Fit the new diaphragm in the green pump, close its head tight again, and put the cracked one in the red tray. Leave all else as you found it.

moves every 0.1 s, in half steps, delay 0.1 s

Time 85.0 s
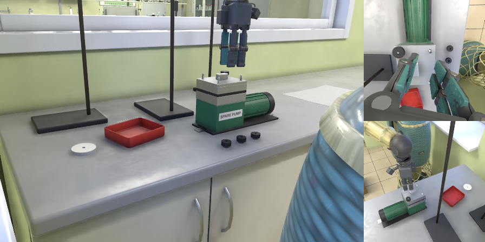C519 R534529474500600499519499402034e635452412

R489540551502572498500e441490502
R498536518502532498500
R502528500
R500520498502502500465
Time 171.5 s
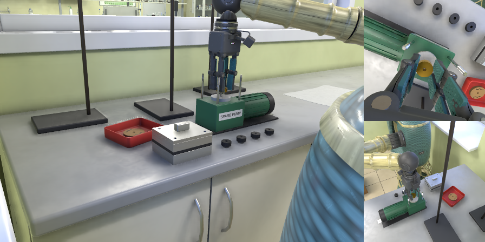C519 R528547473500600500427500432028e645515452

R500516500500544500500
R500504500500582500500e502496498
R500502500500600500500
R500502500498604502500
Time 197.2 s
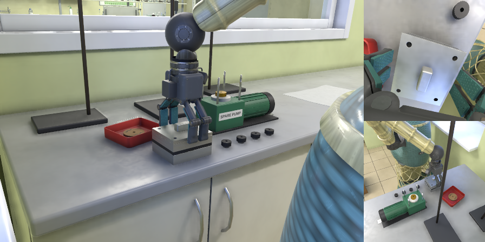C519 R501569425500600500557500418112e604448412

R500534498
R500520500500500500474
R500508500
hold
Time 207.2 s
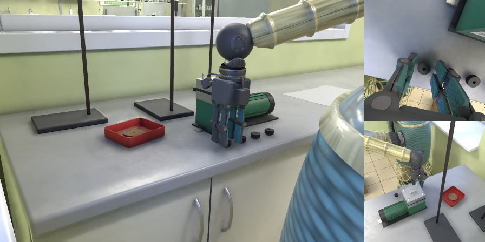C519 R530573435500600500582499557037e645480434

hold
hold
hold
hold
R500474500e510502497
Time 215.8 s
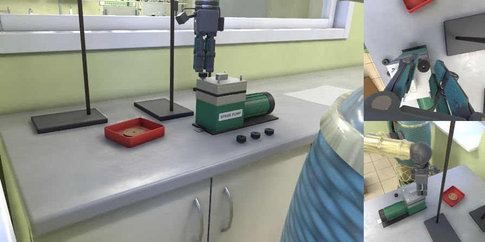C519 R514533474500600500480500598032e631486443

R500502500500396500500e502530516
R500500500502394500500
R500498498502394498500e500526514
R500498498500394498500
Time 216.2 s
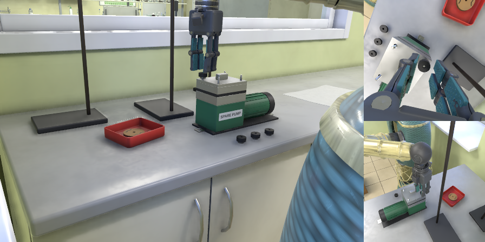C519 R514533474500600500416500554032e631492446

R498512500500404500500e500528514
R498526500500416500468e502530514
R500524498500446500500e503522510
R500510498500478500500e501510504
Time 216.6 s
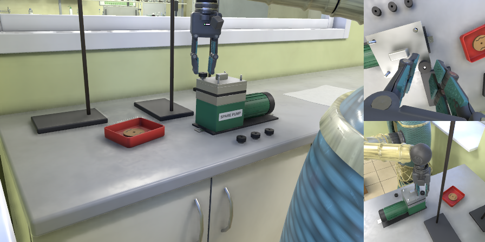C519 R514536474500600500401500485029e631498449

hold
hold
R500506500500532500500
R500506500500574500500
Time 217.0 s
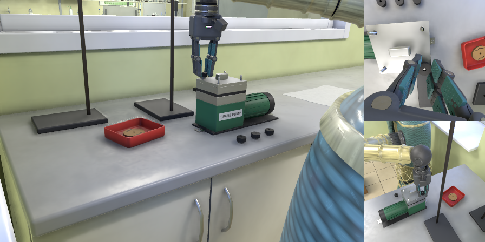C519 R514537474500600500403500475021e632499450

R500506500500600500500e501480490
R500506500498606500500
R500506500498606500500e499478490
R498506500500606500500
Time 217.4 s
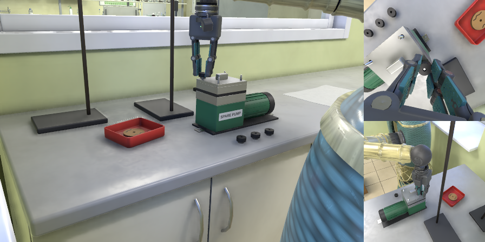C519 R514537474500600500408500538021e632495447

R498506500500606500500e498476488
R498506500500608500500
R498506500498610500500e498474486
R498506500498612502500
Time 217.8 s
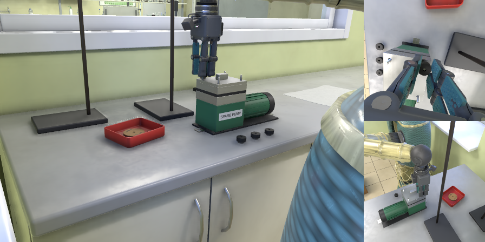C519 R514537474500600500461500592021e632489444

R498506502498612502500e496470483
R498506502498612500500
R496506501498612500500e493468481
R496506501500612500500
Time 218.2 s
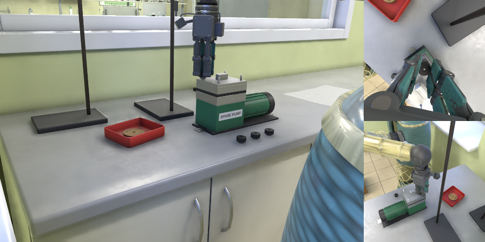C519 R514537474500600500540500592021e631482441

R496506501500610500500e491466479
R496506501500610500500
R498506502498612502500e487464474
R498508502500612502500
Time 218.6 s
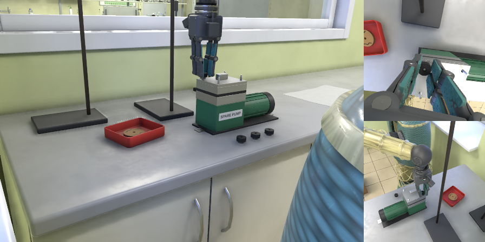C519 R514537474500600500594499534021e629475436

R498508502500614502500e484460470
R498508502500616500500e482460469
R498508502500616500500e478458467
R498508502500616502500e473454460
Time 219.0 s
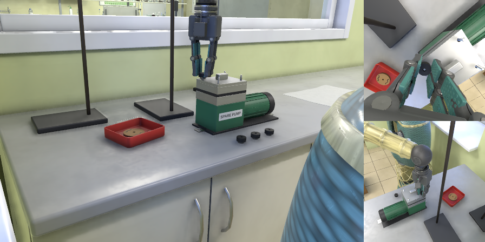C519 R514537474500600500588500453021e625466429

R498508502500620502500e468450455
R498508502500620500511e464450453
R498508502500590500500e471462464
R500506502500544500500
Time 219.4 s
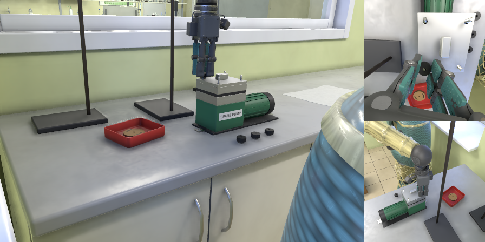C519 R514537474500600500522500402024e619456420

hold
hold
R498490498500480500500
R498474498500450500500e518516517
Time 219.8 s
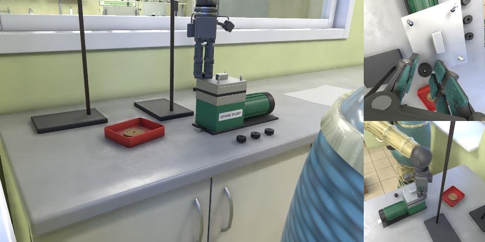C519 R514537474500600500503500400032e617453418

R500474500500420500500e528530530
R502488500500398500500e531542541
R500500502500388500500e528548544
R498500500500388500500e525548542
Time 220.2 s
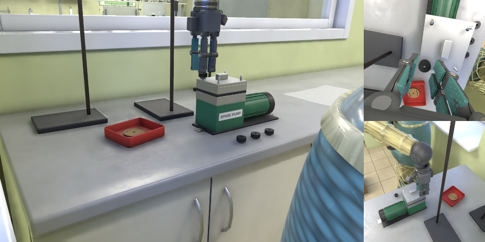C519 R514533474500600500554500416032e622459423

R498498498500390500500e521546537
R500500498502390500500e517544535
R500500500502390500500e516544532
R500500500500390498500
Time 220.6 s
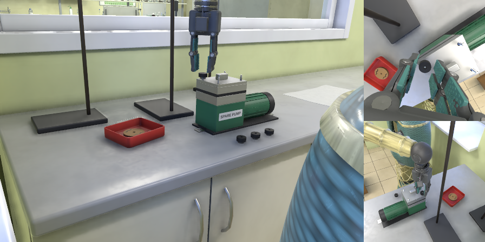C519 R514533474500600500599500484032e627469431

R500500500500390498500e508540529
R498500498500390500500
R500500500500394500500e509538525
R500500500502394500500
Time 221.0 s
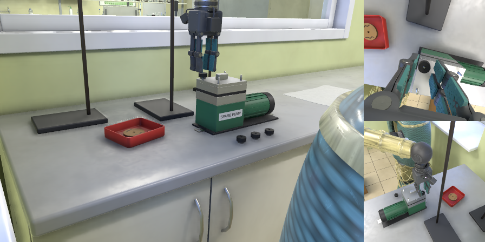C519 R514533474500600500578500562032e630477437

R498500500500396500500e505534521
R500500498500396498500
R500500498502394498500e503532519
R500498498502394500500
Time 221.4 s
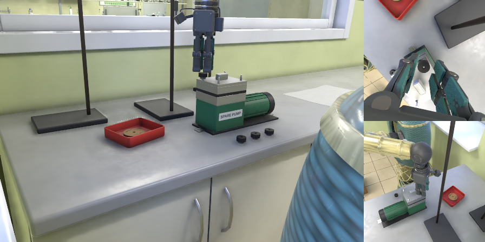C519 R514534474500600500511500599032e631484442

R500500500500396500500e501530518
R498500500500394498500
R498502500500394498500e498528516
R500498498502394500500
